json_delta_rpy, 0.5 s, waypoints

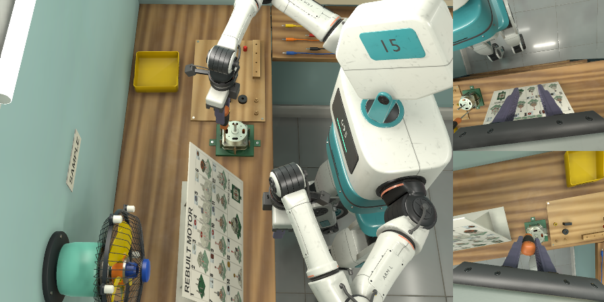R 425 -193 222, 0 0 -100, -47 -88 0, 31. L 339 177 283, 0 0 -100, 16 99 0, 51. Base. Camera 526 628 1578, -6 -46 -89, -99 14 -1

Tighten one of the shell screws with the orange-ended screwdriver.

{"right": {"position": {"x": -4.6, "y": -2.0, "z": -1.1}, "rotation": {"roll": -0.1, "pitch": -0.1, "yaw": -64.1}, "grip": 0.17}, "left": {"position": {"x": 0.1, "y": 0.0, "z": -0.1}, "rotation": {"roll": -0.1, "pitch": 0.0, "yaw": 0.7}}, "base": {"forward": -0.5, "left": 0.0, "turn_left": 0.0}}
